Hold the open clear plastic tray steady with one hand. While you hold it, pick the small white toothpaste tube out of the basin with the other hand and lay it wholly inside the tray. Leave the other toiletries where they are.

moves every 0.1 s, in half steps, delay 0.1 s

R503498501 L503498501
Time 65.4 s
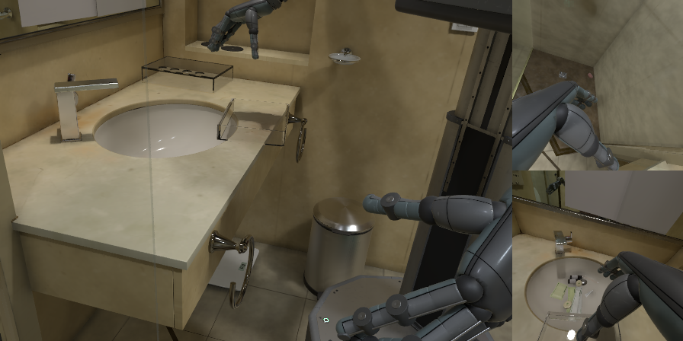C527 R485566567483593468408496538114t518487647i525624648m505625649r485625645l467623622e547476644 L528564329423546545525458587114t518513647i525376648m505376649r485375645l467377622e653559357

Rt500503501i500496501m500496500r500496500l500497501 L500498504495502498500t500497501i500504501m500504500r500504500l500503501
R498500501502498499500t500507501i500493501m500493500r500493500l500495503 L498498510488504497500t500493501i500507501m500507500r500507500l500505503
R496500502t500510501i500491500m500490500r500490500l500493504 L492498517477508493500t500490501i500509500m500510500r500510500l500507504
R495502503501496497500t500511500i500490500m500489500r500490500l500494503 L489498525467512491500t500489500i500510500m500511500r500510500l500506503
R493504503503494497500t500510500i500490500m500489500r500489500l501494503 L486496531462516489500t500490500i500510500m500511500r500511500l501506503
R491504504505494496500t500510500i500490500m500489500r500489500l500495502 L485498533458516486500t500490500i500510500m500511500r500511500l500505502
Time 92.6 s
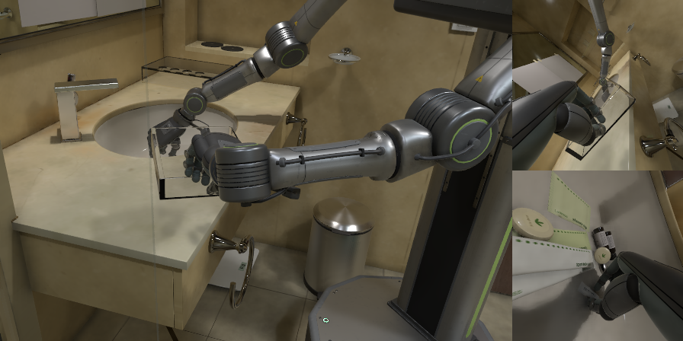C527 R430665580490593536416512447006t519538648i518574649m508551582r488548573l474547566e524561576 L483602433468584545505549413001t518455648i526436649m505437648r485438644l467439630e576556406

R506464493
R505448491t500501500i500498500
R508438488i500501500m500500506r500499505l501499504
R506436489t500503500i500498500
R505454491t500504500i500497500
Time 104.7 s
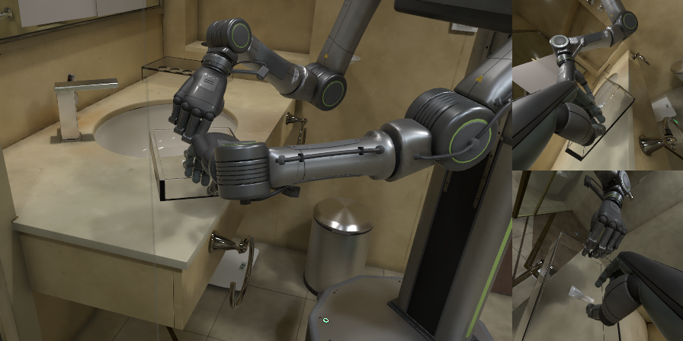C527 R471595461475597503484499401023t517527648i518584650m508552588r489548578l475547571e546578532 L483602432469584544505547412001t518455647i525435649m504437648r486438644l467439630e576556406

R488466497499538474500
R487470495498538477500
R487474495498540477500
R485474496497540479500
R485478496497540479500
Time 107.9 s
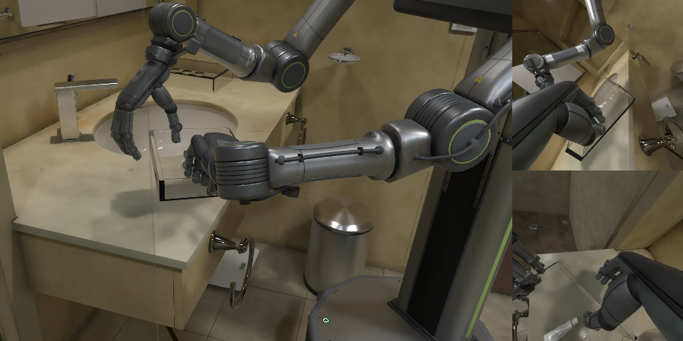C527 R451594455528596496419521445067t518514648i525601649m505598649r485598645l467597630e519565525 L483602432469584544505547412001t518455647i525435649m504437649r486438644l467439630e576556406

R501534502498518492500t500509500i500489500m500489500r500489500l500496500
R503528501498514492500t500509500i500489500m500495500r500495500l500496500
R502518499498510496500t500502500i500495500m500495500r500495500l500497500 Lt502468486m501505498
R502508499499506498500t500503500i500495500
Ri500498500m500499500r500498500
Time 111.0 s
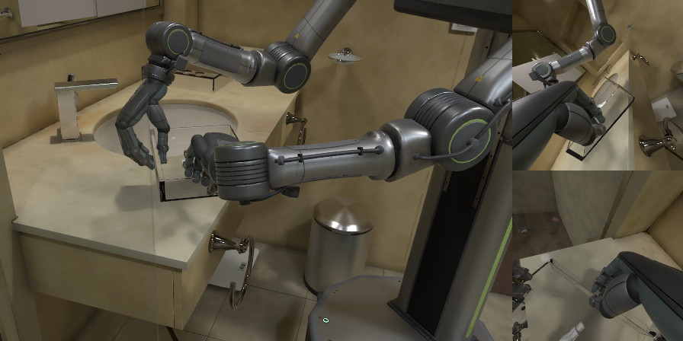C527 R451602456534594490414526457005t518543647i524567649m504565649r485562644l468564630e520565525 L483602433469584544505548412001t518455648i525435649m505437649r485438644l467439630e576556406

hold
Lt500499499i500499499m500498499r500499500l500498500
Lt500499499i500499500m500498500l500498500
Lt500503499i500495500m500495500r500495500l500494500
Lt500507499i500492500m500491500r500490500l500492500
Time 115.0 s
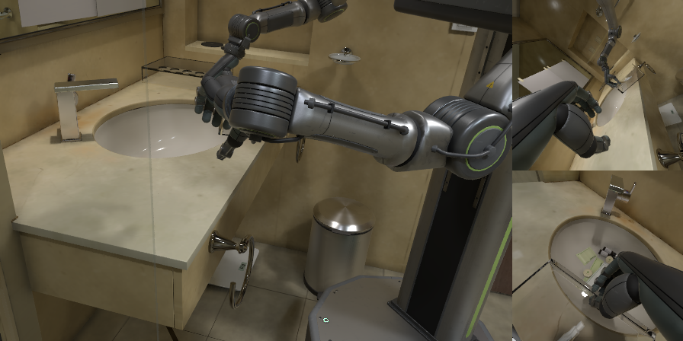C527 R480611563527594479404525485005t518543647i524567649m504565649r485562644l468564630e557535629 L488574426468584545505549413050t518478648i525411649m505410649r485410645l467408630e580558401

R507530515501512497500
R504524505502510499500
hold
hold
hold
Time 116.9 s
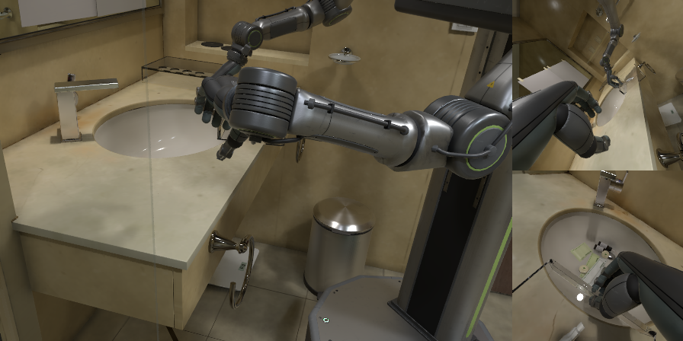C527 R480616566526594477403525492006t518542647i524567649m505565649r485562645l468564630e561537628 L488575426468584545505549413050t518478648i525411649m505410649r485410645l467408630e579557401

hold
Rt500500499i500501500m500502500r500502500l500502500
Ri500501500r500502500l500502500
R504498500t500496500i500505500m500506500r500506500l500506500
Rt500492500i500510499m500511499r500512500l501508500
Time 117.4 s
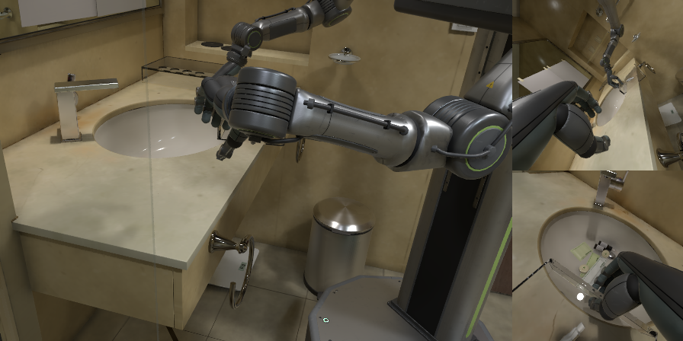C527 R480616566526594477404525492010t518540647i524569649m504567649r485564645l468566630e561538627 L488575426468584545505549413050t518478648i525411649m505410649r485410645l467408630e580558401

Rt500492501i500511500m500512500r500513500l500513500
Rt500496500i501506500m500507500r500510500l500511500
Rm500502501
hold
R502488499t500497500i500502500m500503500r500504500l500505500
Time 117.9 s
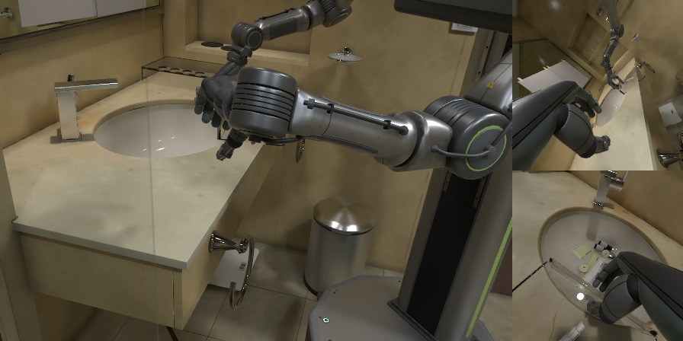C527 R481616566527594477404525492028t518533647i525579649m504579649r485579644l468581630e561538627 L488575426468584545505549413050t518478648i525411649m505410649r485410645l467408630e580558401

R500472500t500493500i500506500m500507500r500507500l500508500
R497448497502500499500t500490500i500509500m500510500r500510500l500510500
R496422495i500508500l500507500
R498402486503500497500
R502392479503500497500
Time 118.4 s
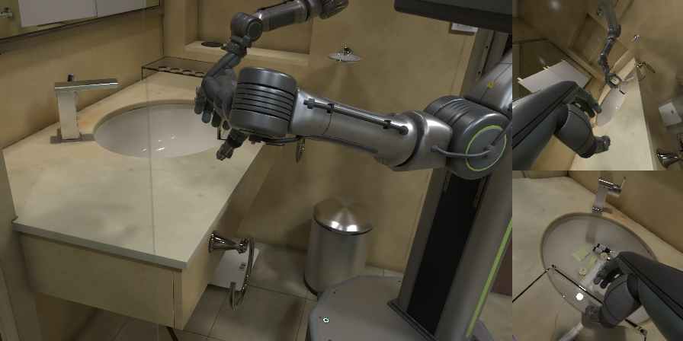C527 R480608566527594478404526493048t518523647i525589649m504589649r485589645l468592630e558532630 L488575426468584545505549413050t518478648i525411649m505410649r485410645l467408630e580558401

R507390472503500497500t500499501
R512392468503500497500
R514404469505500496500
R516422473
R513446481503498497500
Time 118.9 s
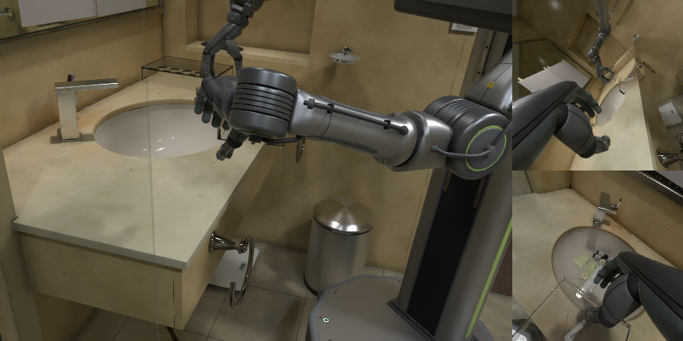C527 R481586560529594481404528494050t518522648i525590649m504589649r485590645l468592630e547513637 L488575426468584545505549413050t518478648i525411649m505410649r485410645l467408630e580558401

R510470489
hold
hold
hold
hold
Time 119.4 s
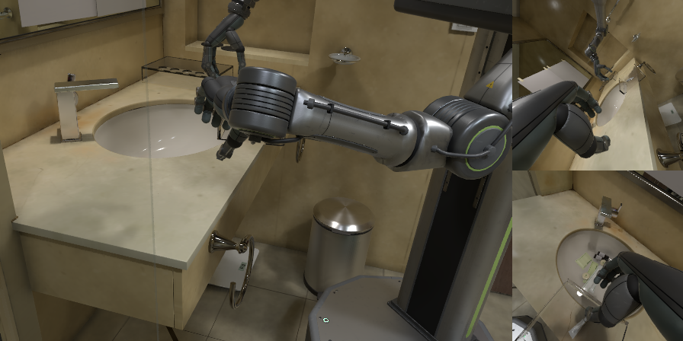C527 R482581558530594482405529493050t518522648i525590649m504589649r485590645l468592630e543506638 L488575426468584545505549413050t518478648i525411649m505410649r485410645l467408630e580558401

hold
hold
hold
hold
hold
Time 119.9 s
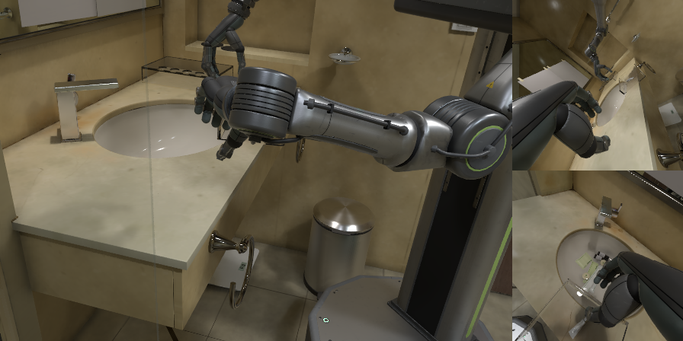C527 R482581558530594481405529493050t518522648i525590649m504589649r485590645l468592630e543506638 L488575426468584545505549413050t518478648i525411649m505410649r485410645l467408630e580558401

done
